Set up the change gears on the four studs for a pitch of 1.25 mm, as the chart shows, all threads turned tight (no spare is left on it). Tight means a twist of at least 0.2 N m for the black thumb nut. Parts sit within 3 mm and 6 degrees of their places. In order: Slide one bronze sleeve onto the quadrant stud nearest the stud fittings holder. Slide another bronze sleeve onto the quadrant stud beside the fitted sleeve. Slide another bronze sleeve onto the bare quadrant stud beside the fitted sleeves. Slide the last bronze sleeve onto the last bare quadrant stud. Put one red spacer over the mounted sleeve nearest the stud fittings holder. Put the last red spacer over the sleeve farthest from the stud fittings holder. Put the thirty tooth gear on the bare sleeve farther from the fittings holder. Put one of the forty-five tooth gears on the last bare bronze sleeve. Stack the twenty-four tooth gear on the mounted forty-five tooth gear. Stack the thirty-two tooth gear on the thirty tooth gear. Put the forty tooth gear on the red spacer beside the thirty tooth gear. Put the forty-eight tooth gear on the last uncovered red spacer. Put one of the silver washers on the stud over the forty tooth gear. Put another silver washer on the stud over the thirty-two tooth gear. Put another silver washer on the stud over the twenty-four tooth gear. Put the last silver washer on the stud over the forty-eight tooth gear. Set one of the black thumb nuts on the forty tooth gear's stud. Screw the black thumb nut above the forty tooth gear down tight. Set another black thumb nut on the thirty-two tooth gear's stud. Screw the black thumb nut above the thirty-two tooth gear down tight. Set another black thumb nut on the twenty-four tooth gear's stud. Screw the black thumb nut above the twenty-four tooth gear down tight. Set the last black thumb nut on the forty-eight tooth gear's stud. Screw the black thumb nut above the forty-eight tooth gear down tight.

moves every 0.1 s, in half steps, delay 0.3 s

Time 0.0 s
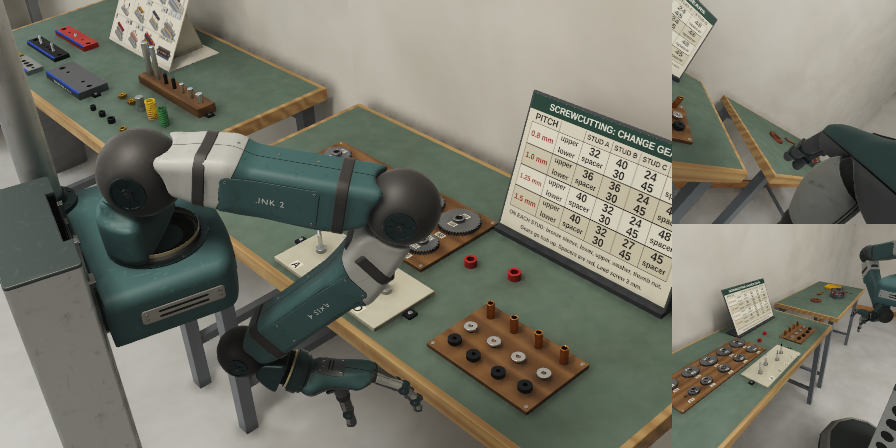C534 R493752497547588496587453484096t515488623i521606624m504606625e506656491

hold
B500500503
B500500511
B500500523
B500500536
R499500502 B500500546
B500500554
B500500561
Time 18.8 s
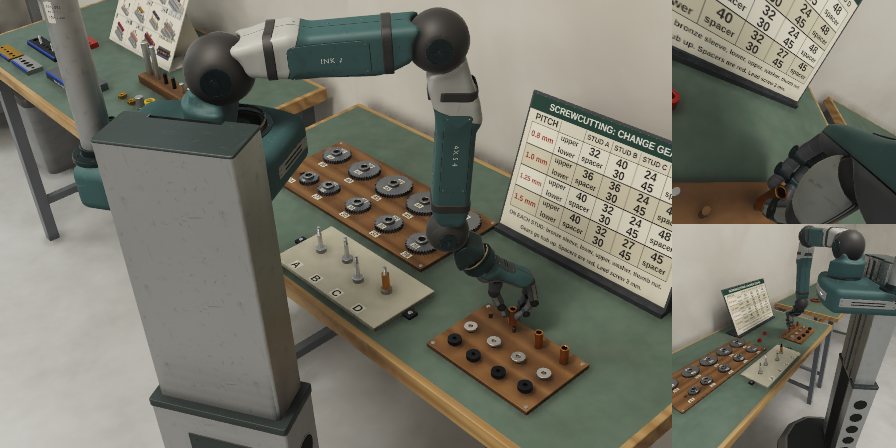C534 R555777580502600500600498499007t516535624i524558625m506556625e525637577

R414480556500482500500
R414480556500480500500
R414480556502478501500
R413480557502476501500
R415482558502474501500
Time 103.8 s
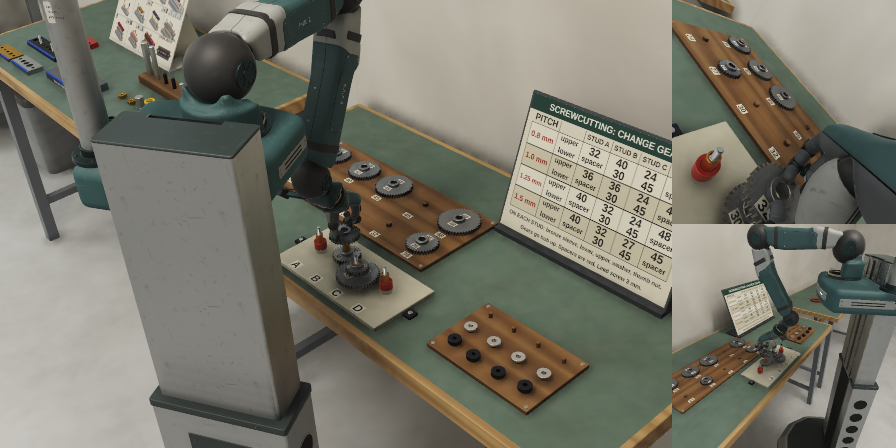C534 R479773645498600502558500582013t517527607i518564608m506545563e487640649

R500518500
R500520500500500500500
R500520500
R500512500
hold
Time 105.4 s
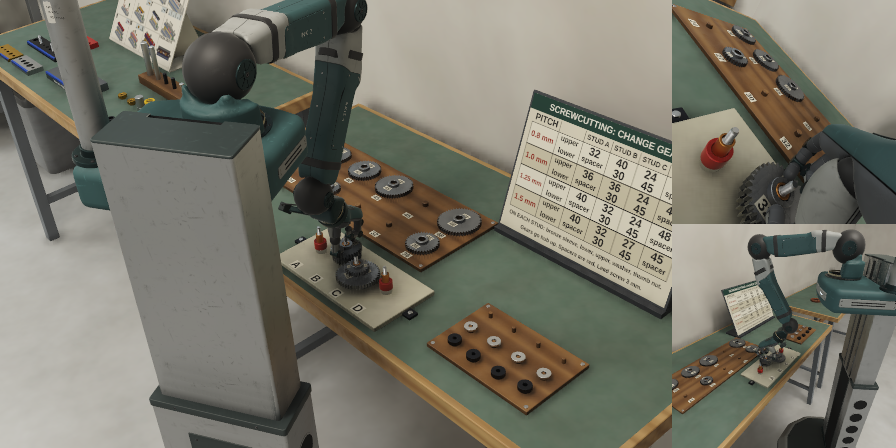C534 R479782645498600502558500581020t516522607i517569608m506544564e487649649

R500480500501498498500t500502500
R500466500t500504500
R499456506501496498500t500501500
R502454532500490496500t500501500i500501500
R506460563500486496500
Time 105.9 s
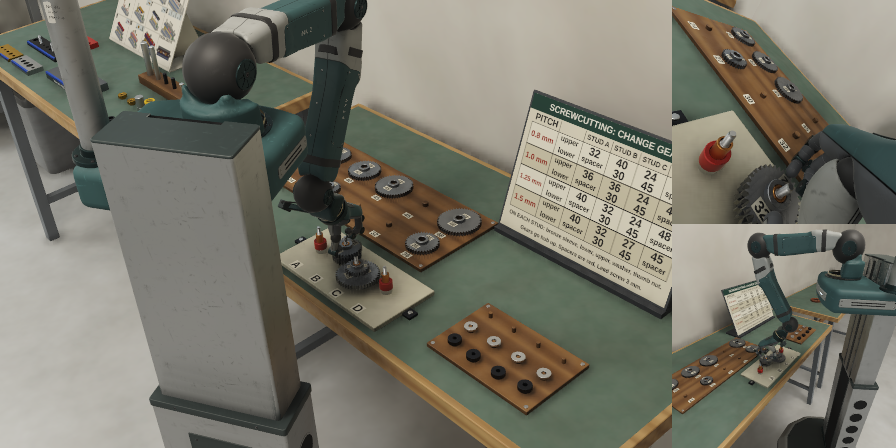C534 R479779645498600502558499581026t516518606i517573607m506543573e487647649

R508478587499486497500
R508498600501486498500
R510508606501486498500
R510510606500488500500
R510510606500490500500
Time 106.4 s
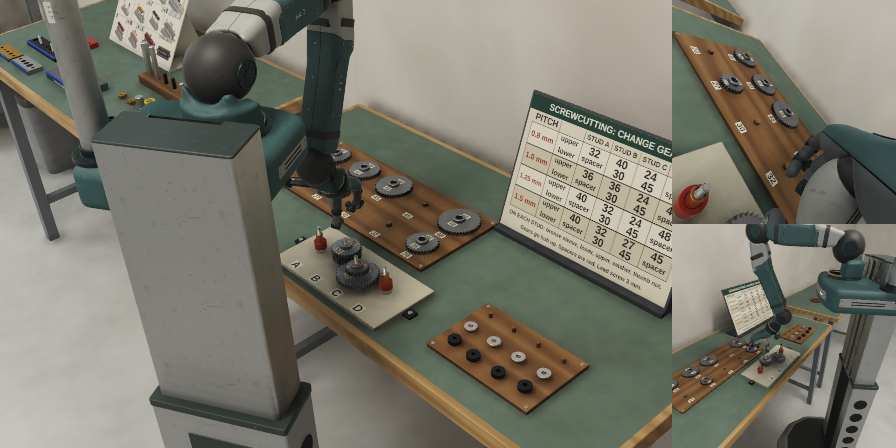C534 R480769657501600502550498586023t516520606i517573607m506543574e482633652

R510510606500492500500
R510510606502492501500
R510510606502494501500
R510510606500494500500
R510510606500494500500
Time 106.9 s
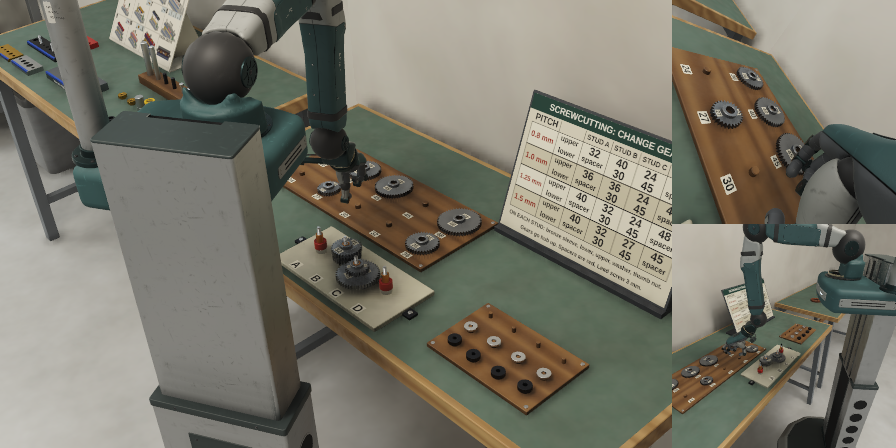C534 R484772686501600502541498591023t516520606i517573607m506543574e474632655

R510512606503494499500
R509518603503494499500
R509528598
R509534589500496500500
R507530566
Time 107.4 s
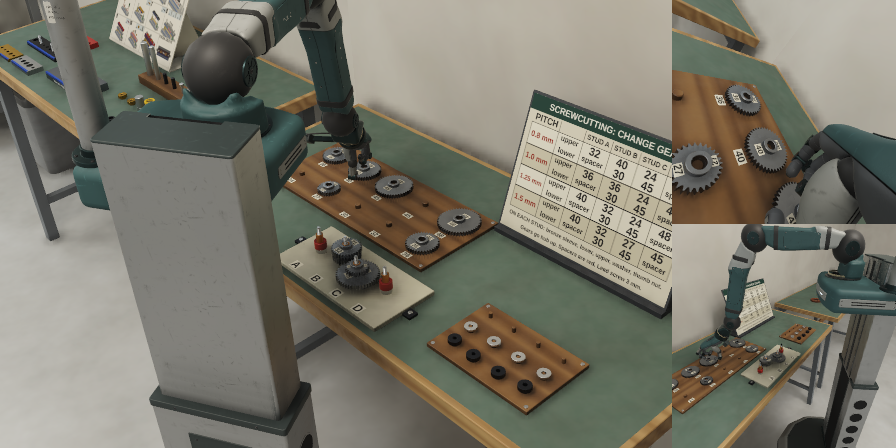C534 R487775715501600502535497594023t516520606i517573607m506543574e470640658

R505524545
R503514521
R502504505503500499500
hold
hold
